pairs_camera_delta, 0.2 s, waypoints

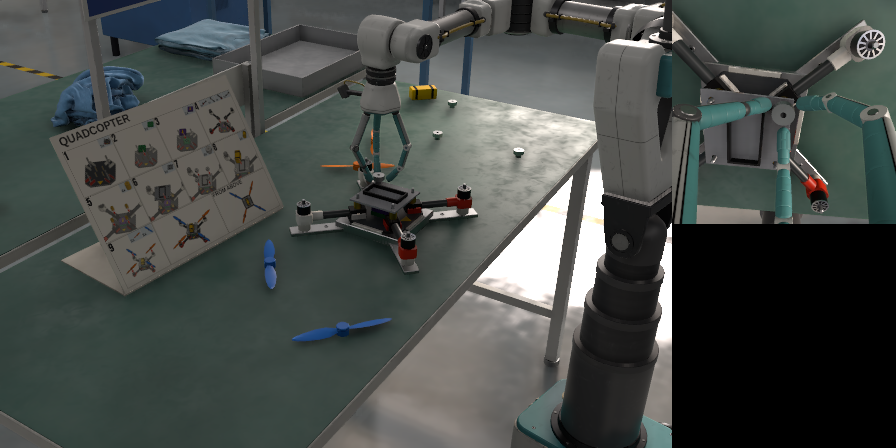R 90 -105 1686, 1 87 49, 83 -28 48, 32, tips 0 -22 200, 20 11 200, -20 11 199. Base. Camera 817, 0 -87 -49

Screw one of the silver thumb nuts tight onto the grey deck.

position x=+0 y=+0 z=+0 rotation rx=+0.0 ry=-4.2 rz=-2.2 thumb thumb_x=+0 thumb_y=+0 thumb_z=+0 index index_x=+0 index_y=+0 index_z=+0 middle middle_x=+0 middle_y=+0 middle_z=+0 | base forward=+0 left=+0 turn_left=+0.0
